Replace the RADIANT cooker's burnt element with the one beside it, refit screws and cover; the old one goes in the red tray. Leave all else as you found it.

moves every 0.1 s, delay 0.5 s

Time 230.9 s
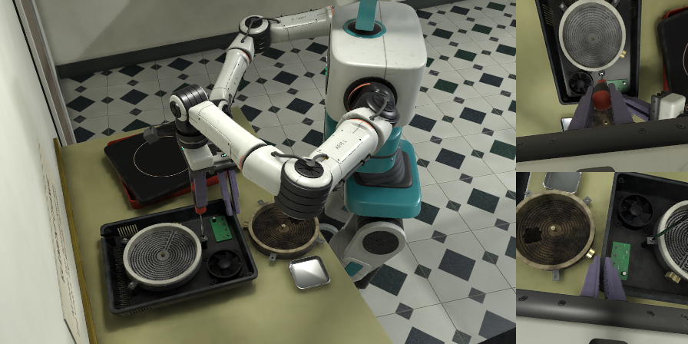C543 R487748479516587453405500468009e500673580 L469713457500600500482500598027e521651403

L499504499500552500500e500500500
L500504499500548500500
L500504500500530501500
hold
L499504499500502500500
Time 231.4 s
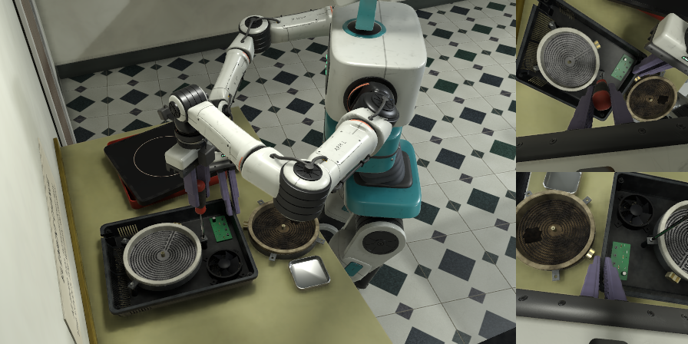C543 R487748479516587453405500468009e500673580 L469713457501600500571499570027e520652403

hold
hold
L500504500500522500500
L500504500500545500500
L499504500500553500500
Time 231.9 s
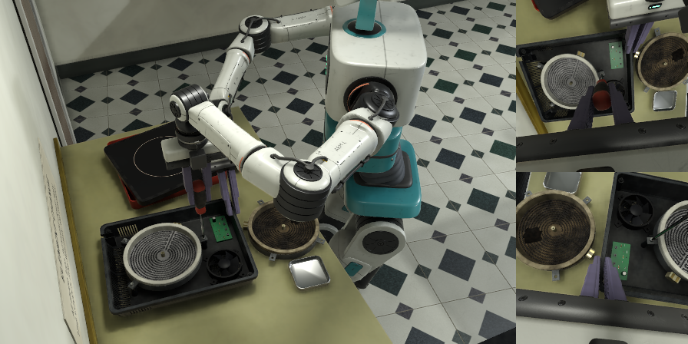C543 R487748479516587453405500468009e500673580 L469713457500600500595500531027e520652403

L499504499500553500500
L500504499500553500500e501501499
L500504500500553501500e502499499
L500504500500553500500
L499504500500554500500
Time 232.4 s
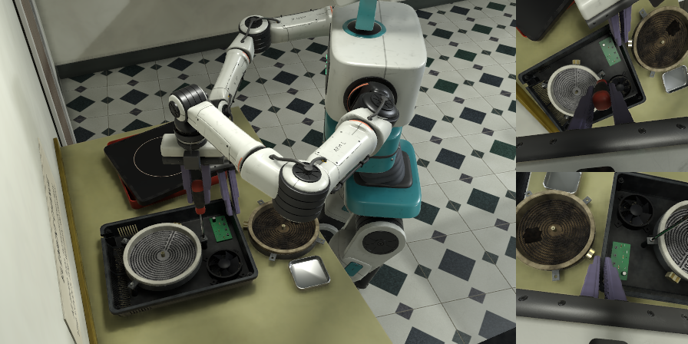C543 R487748479516587453405500468009e500673580 L468713457501600500598499479027e520653403

L499504500500554500500
L500504500500553500500
L500504500500553500500e501501499
L500504500500550500500e502498499
L500504499500531500500e501501499
